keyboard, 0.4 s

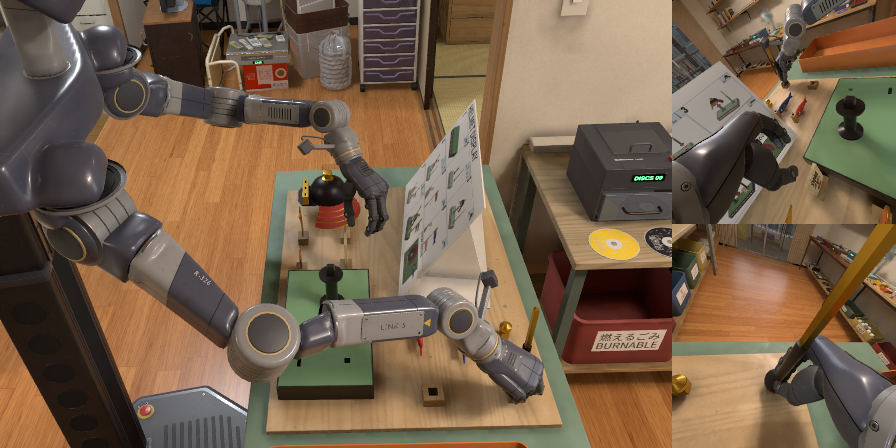R 291 915 671, 15 95 26, 87 1 -50, 7, tips 15 37 124, 24 61 125, 6 57 125, -10 40 61, -21 39 55. L 27 823 1007, -8 97 -23, -75 10 65, 36, tips 15 -21 124, 24 -72 125, 6 -72 125, -10 -40 66, -21 -39 60. Base. Camera 975, -2 63 78, 100 3 0

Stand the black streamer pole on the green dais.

R> r5 w1 x7 thumb 1 2 0 index 0 -1 -1 ring 0 1 -3 little 0 1 -2
